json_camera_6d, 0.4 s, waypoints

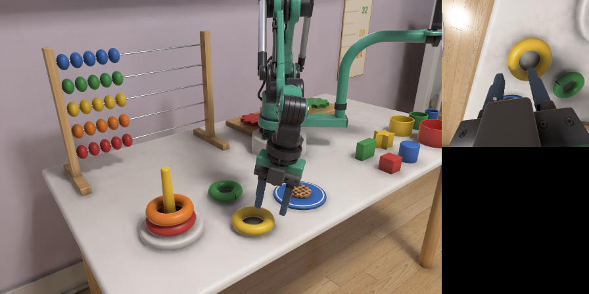R 90 101 624, -11 89 45, -93 -25 26, 34. Camera 898, -4 -92 -40
{"arm": {"position": [0.090, 0.101, 0.624], "rotation": [-0.341, 0.391, -0.855, -0.933, -0.252, 0.257], "gripper": 0.034}}

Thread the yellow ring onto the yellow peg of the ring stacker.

{"arm": {"position": [0.086, 0.131, 0.638], "rotation": [-0.341, 0.392, -0.855, -0.933, -0.250, 0.258], "gripper": 0.034}}
